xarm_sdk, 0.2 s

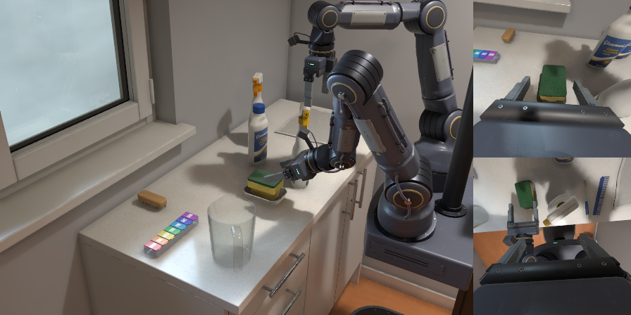R 371 71 317, 0 0 -100, 0 -100 0, 110. L 430 185 105, 86 0 -52, 0 -100 1, 88. Camera -128 1298 813, 47 -75 -47, -85 -53 0
right.set_servo_cartesian([371.1, 71.5, 316.8, 179.9, 0.1, 0.0])
right.set_gripper_position(850)
left.set_servo_cartesian([430.5, 185.2, 105.3, 179.0, -59.0, 1.1])
left.set_gripper_position(680)

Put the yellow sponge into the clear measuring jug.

right.set_servo_cartesian([370.2, 71.3, 317.1, 180.0, 0.1, 0.0])
left.set_servo_cartesian([434.5, 180.9, 102.2, 179.6, -60.1, 0.4])
